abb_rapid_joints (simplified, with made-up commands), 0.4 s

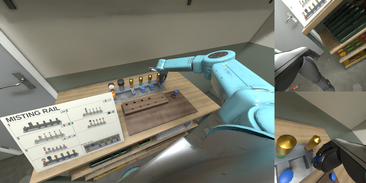R joints 90 55 -113 70 56 -65 100, 545 -530 933, -1 0 -100, 37 -93 0, 19, tips 15 30 124, 24 65 125, 6 64 125. L joints -59 35 12 113 21 -15 15, 150 400 754, 0 0 -100, -100 0 0, 96, tips 15 12 123, 21 -106 124, 4 -106 125. Torso joints 374. Base. Head -30 46. Camera 117 -40 1432, 61 -35 -71, -50 -87 0
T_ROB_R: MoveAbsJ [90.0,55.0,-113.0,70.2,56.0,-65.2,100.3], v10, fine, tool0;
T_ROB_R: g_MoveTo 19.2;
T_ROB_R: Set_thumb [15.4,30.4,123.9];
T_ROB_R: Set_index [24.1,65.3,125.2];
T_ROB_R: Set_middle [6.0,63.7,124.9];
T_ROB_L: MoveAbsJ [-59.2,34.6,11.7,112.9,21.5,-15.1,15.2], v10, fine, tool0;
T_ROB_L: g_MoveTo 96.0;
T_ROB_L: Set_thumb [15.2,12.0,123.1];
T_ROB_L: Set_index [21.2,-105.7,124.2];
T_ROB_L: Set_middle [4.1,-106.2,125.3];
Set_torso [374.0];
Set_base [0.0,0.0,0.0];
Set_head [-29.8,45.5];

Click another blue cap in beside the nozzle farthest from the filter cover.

T_ROB_R: MoveAbsJ [90.1,54.6,-114.2,70.1,55.9,-64.3,101.3], v20, fine, tool0;
T_ROB_R: g_MoveTo 4.3;
T_ROB_R: Set_thumb [16.1,43.7,119.5];
T_ROB_R: Set_index [23.0,58.6,123.2];
T_ROB_R: Set_middle [5.5,56.9,122.9];
Set_base [0.0,-0.1,0.0];
